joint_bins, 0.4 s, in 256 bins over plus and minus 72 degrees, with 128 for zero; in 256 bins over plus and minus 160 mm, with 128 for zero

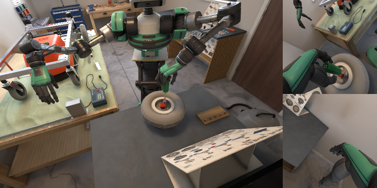R joints 64 51 -22 66 71 -88 -29, 584 -436 281, 0 0 -100, 89 46 0, 95, tips 15 -8 124, 21 102 126, 4 102 125, -12 103 122, -27 100 104. L joints 121 46 -117 96 136 -56 -53, 473 105 255, 0 1 -100, -6 100 1, 39, tips 14 -20 125, 24 -74 125, 6 -74 125, -10 -40 65, -21 -39 59. Torso joints 319. Base. Camera 1016 50 690, -72 -11 -69, -8 99 -7

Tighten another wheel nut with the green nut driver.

128 128 128 128 128 128 128 253 128 128 128 128 128 128 128 128 128 128 128 128 128 128 128 164 121 92 155 90 165 225 104 128 128 128 128 128 128 128 128 128 128 128 128 128 128 128 128 128 128 128
